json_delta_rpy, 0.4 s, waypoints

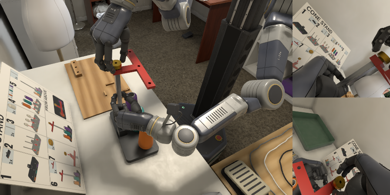R 641 66 353, -1 0 -100, 95 31 -1, 36, tips 14 20 124, 24 71 126, 6 71 126, -9 40 62, -21 39 56. L 643 69 231, -25 -97 0, -97 25 0, 1, tips 16 -36 125, 16 -58 125, 7 -45 63, -10 -43 56, -22 -42 51. Base. Camera 843 442 663, -44 -53 -72, -79 61 3

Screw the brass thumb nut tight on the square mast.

{"right": {"position": {"x": 1.3, "y": -0.5, "z": 0.2}, "rotation": {"roll": 0.2, "pitch": -0.1, "yaw": 46.3}, "grip": 0.23, "thumb": {"thumb_x": 0.3, "thumb_y": 8.0, "thumb_z": 0.1}, "index": {"index_x": -0.7, "index_y": -7.5, "index_z": 0.3}, "middle": {"middle_x": 0.0, "middle_y": -6.0, "middle_z": 0.0}, "ring": {"ring_x": -1.0, "ring_y": 1.0, "ring_z": 4.0}, "little": {"little_x": 0.0, "little_y": 0.0, "little_z": 4.0}}, "left": {"position": {"x": 0.5, "y": 0.3, "z": -4.0}, "rotation": {"roll": 0.3, "pitch": 0.1, "yaw": 0.1}, "grip": 0.00, "thumb": {"thumb_x": -1.1, "thumb_y": -29.9, "thumb_z": -13.3}, "index": {"index_x": 6.0, "index_y": 29.8, "index_z": -15.8}, "middle": {"middle_x": -0.1, "middle_y": 0.5, "middle_z": 0.2}, "ring": {"ring_x": -0.3, "ring_y": 0.6, "ring_z": 0.3}, "little": {"little_x": 0.4, "little_y": 0.0, "little_z": -0.1}}, "base": {"forward": -0.1, "left": -0.1, "turn_left": 0.0}}
